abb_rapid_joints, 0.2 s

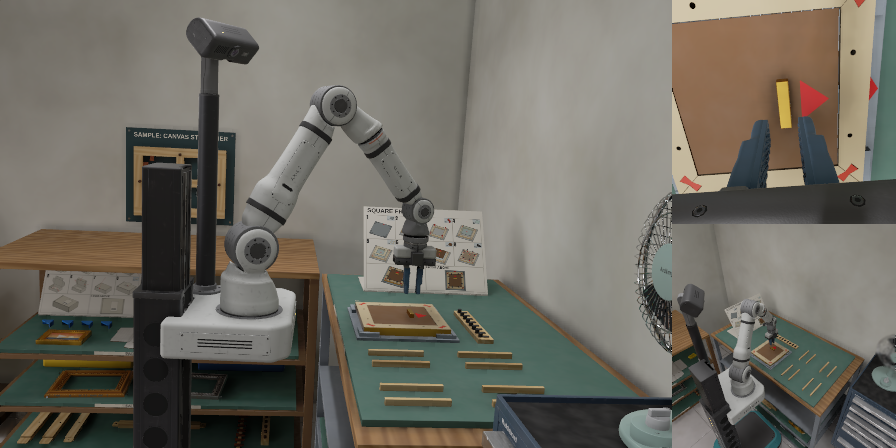R joints -21 24 117 1 39 108, 490 171 119, 0 1 -100, 100 5 0, 21. Torso joints 525. Base. Camera 217 -1526 567, 3 99 -16, 100 -2 5
MoveAbsJ [-21.4,24.1,116.6,0.9,39.0,107.8], vmax, fine, tool0;
g_MoveTo 21.2;
Set_torso [524.9];
Set_base [0.0,0.0,0.0];

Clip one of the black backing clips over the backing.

MoveAbsJ [-21.5,23.7,116.4,0.9,39.6,107.8], vmax, fine, tool0;
Set_base [0.1,0.0,0.0];
